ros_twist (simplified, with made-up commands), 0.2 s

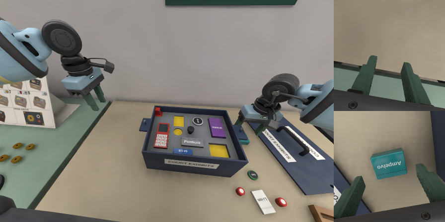R 520 -298 922, 0 -1 -100, 5 100 -1, 78. L 498 294 1041, 0 0 -100, -100 1 0, 38. Base. Head 6 43. Camera 201 8 1305, 73 7 -68, 10 -100 0

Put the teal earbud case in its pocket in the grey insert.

right_twist: {linear: {x: 0.003, y: 0.000, z: -0.042}, angular: {x: 0.00, y: 0.00, z: 0.00}}
right_gripper: {position: 0.078}
left_twist: {linear: {x: 0.000, y: 0.000, z: 0.000}, angular: {x: 0.00, y: 0.00, z: 0.00}}
left_gripper: {position: 0.038}
cmd_vel: {linear: {x: 0.000, y: 0.000}, angular: {z: 0.00}}
head: {pan: 0.00, tilt: 0.00}
